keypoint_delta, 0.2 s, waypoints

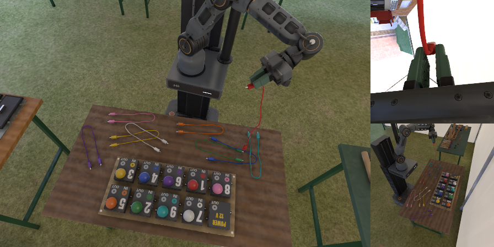R 253 541 513, -79 50 -34, 40 0 -92, 13. Base. Camera 1058, 3 84 53, 100 -3 0

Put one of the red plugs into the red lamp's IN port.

R500490500505498488495498511 B500500500
